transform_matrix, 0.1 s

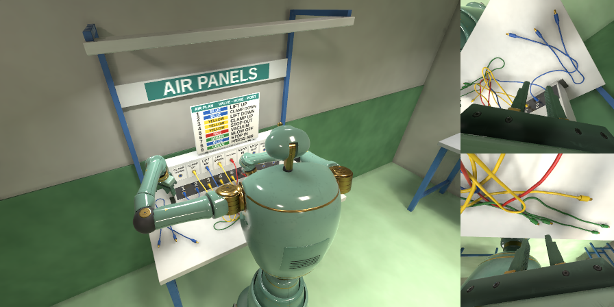R 348 14 142, -36 -26 -89, 58 -81 0, 31. L 327 499 276, 15 -14 -98, 65 76 -1, 31. Base. Camera -597 345 1079, 82 -15 -55, -20 -98 -4
right matrix: 0.726 0.584 -0.364 0.348 0.522 -0.812 -0.261 0.014 -0.448 0.000 -0.894 0.142; gripper: 0.031
left matrix: -0.747 0.648 0.149 0.327 0.632 0.762 -0.143 0.499 -0.206 -0.013 -0.979 0.276; gripper: 0.031
base: 0.000 0.000 0.000

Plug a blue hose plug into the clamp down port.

left matrix: -0.747 0.648 0.149 0.327 0.632 0.762 -0.143 0.499 -0.206 -0.013 -0.979 0.277
base: -0.010 0.040 0.026
